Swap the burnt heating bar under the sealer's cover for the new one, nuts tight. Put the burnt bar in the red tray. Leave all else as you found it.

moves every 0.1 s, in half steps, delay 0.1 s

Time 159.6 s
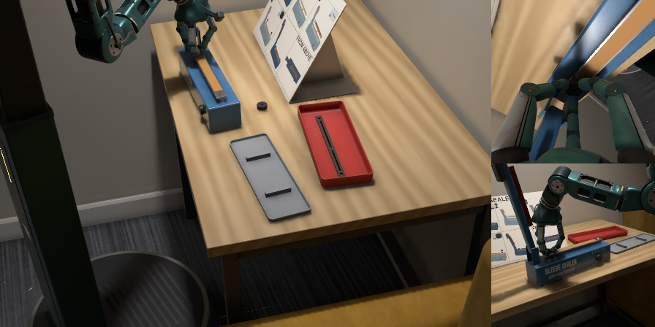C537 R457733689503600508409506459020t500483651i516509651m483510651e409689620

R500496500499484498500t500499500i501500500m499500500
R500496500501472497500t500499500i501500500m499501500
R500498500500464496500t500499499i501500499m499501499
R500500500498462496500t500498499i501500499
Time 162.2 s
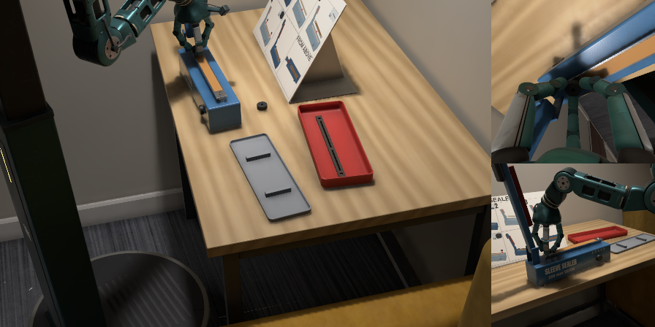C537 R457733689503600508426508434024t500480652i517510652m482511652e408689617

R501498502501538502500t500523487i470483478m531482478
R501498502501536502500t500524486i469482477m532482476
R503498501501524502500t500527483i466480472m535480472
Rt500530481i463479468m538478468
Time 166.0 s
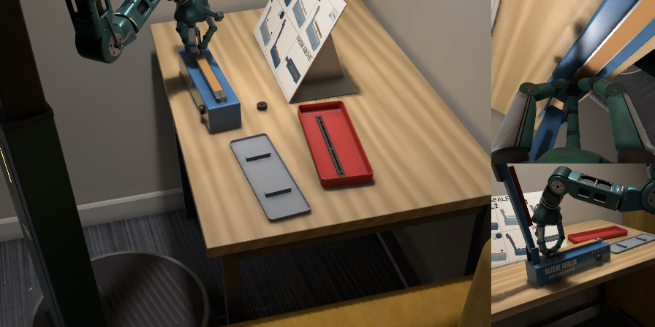C537 R457733689503600508409506459022t500482651i516509651m483510652e409689620

Rt500499499i501501499m499501499
Rt500498499i501501499m499501499
Rt500497500i502501500m498501500
Rt500498500i501501500m498501500
R500496500
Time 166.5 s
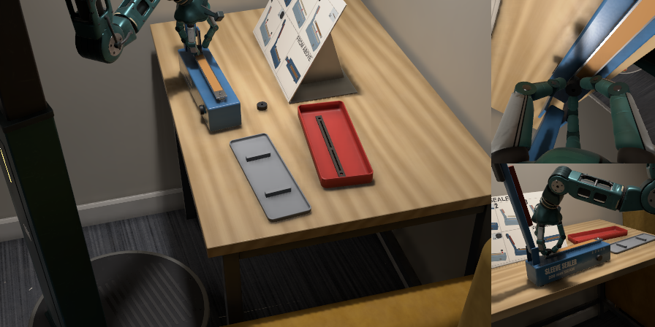C537 R457733689503600508409506459029t500478651i519511651m480512651e409689620

R500490500
R500482500
R500476500
R507470492498504501500m501500500
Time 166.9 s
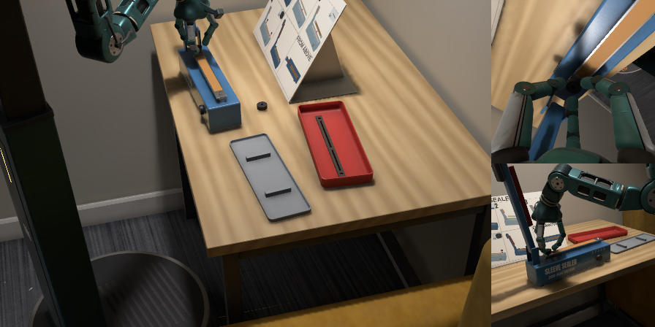C537 R457730689503600509409506459030t500477651i520511651m479512652e409689620

R523460480498512501500t500499501i501501501m500500501
R543466461496522502500t500497501i502501501m499500501
R562482445495532504500i502501501
R571502436493536504500t500498501i502501501
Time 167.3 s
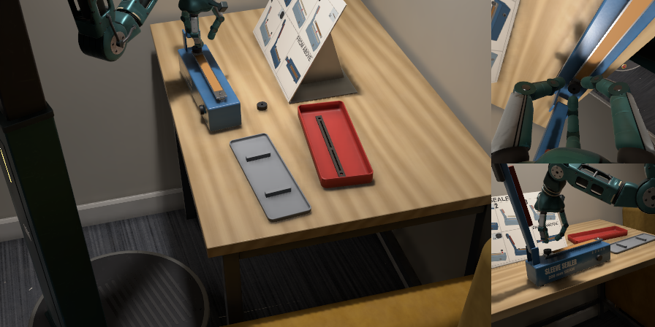C537 R463724684503600507405505469032t500476652i521512652m478513652e410689621

R575514434493538504500t500499501
R574526433494538501500
R574536433494540501500t500499500
R572548433493538499500
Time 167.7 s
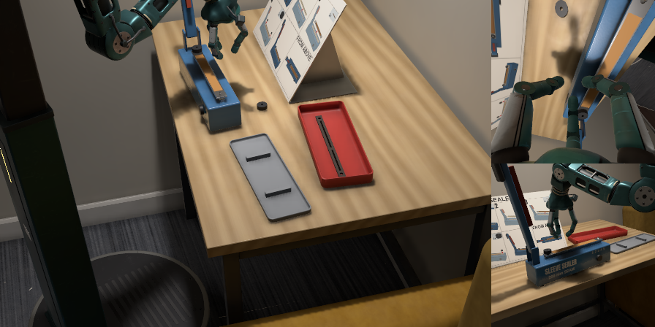C537 R478727670501600502400502495034t500474653i522513652m478513652e414689623

R569560437493536499500
R567568441493534499500m499501500
R564570444495534498500
R554564451495528498500
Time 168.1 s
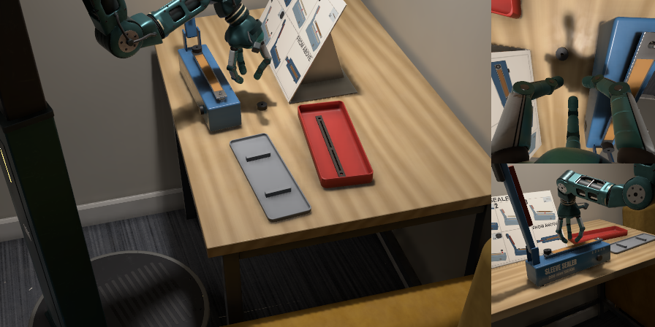C537 R492740657500600497402501521035t500473652i522513652m478513652e420688624

R540550463495522498500
R525530479496514497500
hold
R502502499
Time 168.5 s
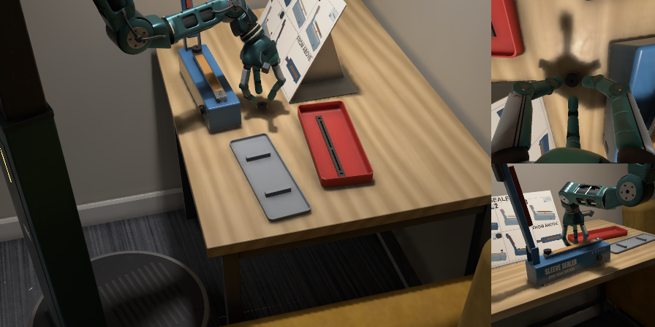C537 R499749650500600495406502535036t500473652i522513652m477513652e425686625

hold
R500500500
R502506499t500495500i505503500m496502500
R502516499
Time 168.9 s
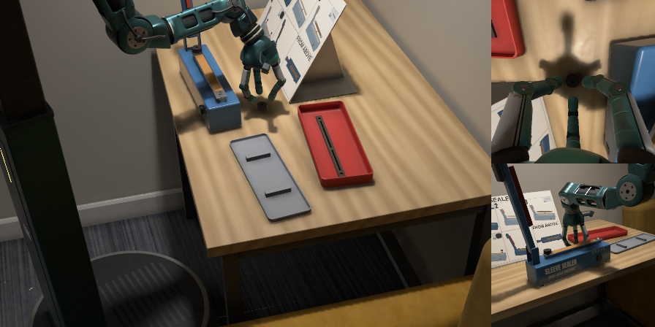C537 R499749650501600495406503535036t500473652i522513652m477513652e425686625

R502524499
R501526502m498501500
R500524500
R500520500
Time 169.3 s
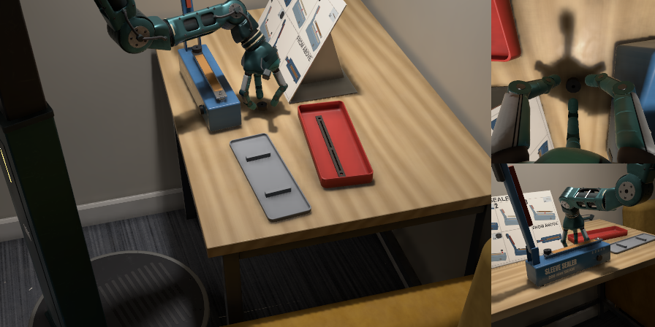C537 R500753650501600495406503535046t500469652i527516653m473515653e426686626

R500514500
R500508500
hold
hold
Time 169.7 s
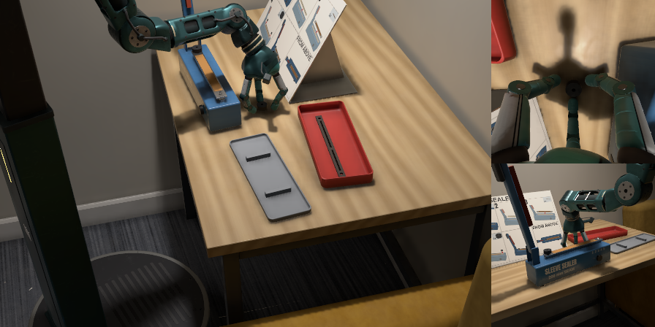C537 R500756650501600495406503535046t500468652i527516653m473516653e427686626

hold
Rt500505500i496497500m504497500
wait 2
Rt500505500i495497500m505497500
hold
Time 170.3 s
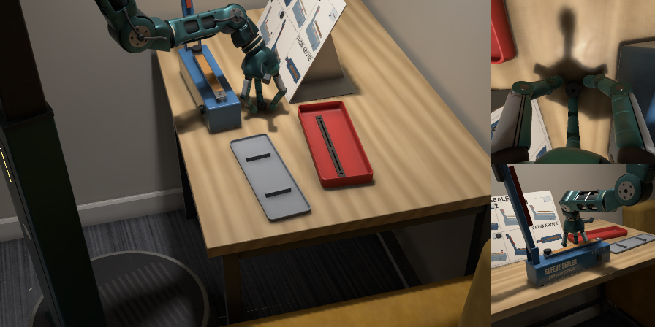C537 R500756650501600495406503535037t500473652i524514653m477514653e427686626

Rt500505500i495497500m504497500
Rt500505500i495497500m505497500
Rt500505500i495497500
Rt500505500i495497500m505497500
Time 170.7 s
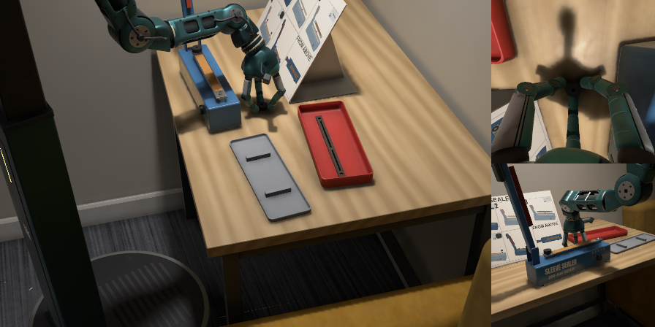C537 R500756650501600495406503535027t500479652i519511653m481511653e427686626

Rt500502499i496498498m504498498
Rt500505497i491495495m509495495
Rt500509495i486492492m514492492
R500494500t500511495i486492492m514492492
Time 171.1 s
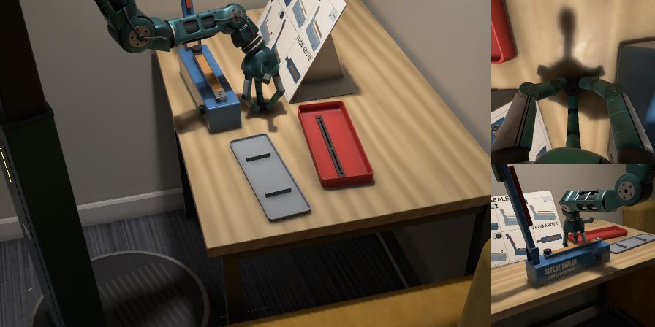C537 R499756650501600495406503535023t500480652i517510653m483510652e427686626

R500484500
R499466494t500510496
R495448480
R490432462
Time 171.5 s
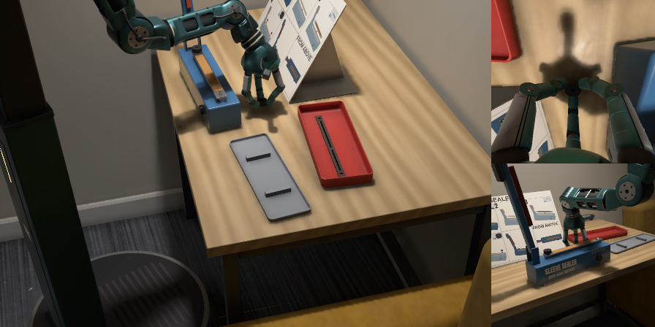C537 R499751649501600495406503535022t500481652i516509652m483510652e426686625

R484424445500502500500
R477424435
R466424434501502502500
R450430449499502503500
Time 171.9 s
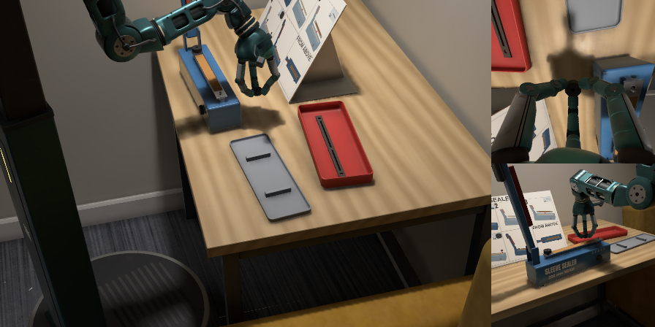C537 R496736638502600495407503535022t500481652i516509652m483510652e420688620

R430440470498504501500
R418460491
R412482507
R431504514499502503500
